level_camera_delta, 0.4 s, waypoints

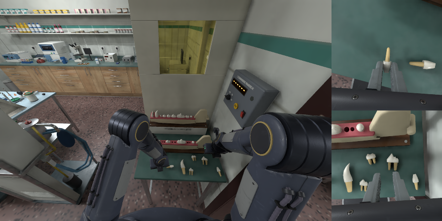R 263 616 369, 0 94 34, 100 0 0, 21. L -40 754 340, -2 99 14, 99 -1 17, 13. Base. Camera 789, 0 62 78, 100 0 0

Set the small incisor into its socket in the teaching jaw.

R499500500 L490445518486485484497 B500500500
